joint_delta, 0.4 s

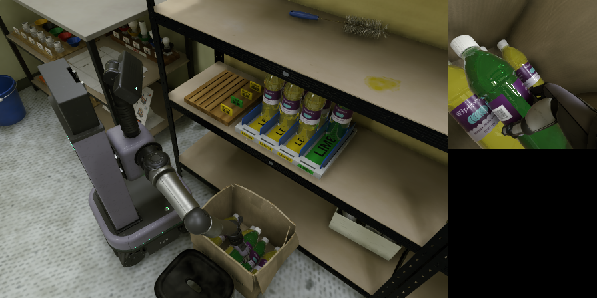R joints 87 92 37 100 42 40 -64, 261 -465 104, -9 26 -96, 26 -93 -28, 61, tips 13 5 106, 17 80 107, 4 78 106, -11 79 102. Torso joints 195. Base. Camera -167 -947 1521, 39 55 -74, 82 -58 0

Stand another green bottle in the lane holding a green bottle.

R528674658620565621333484t502526497i499484502m500493500r500494500 T502 B500500500
